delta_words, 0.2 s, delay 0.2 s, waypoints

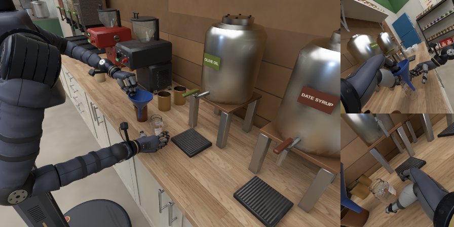R -75 581 708, 10 33 94, 99 -1 -10, 96, tips 15 -12 123, 21 105 125, 4 107 125, -13 107 122, -28 104 103. L -181 433 816, 44 78 -44, -67 61 42, 0, tips 16 -39 124, 24 -53 125, 7 -50 125, -10 -43 56, -22 -42 51. Camera 1557, 0 55 83, 100 0 0

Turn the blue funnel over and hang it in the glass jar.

R up 1 near 1 tipaway 0t500500500i500501500m500500500r500500500l500501499 L right 64 up 35 near 1 cw 4 tipright 5t505468484i496514494m498516491r500500500l501501501
